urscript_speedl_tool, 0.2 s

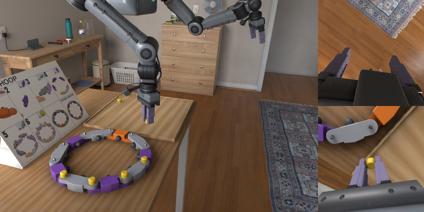R -34 475 954, 0 100 0, -55 0 84, 21. L 590 246 1590, 31 94 16, 18 11 -98, 94. Base. Camera 561, 1 40 92, 100 -2 0

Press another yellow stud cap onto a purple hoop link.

speedl(in_tool([0.157, -0.208, 0.011, -0.02, 0.01, -0.16]), a=5) # right
rq_move(255) # right
speedl(in_tool([0.000, 0.000, 0.000, 0.00, 0.00, 0.00]), a=5) # left
rq_move(0) # left
set_base([0.000, 0.000, 0.00])
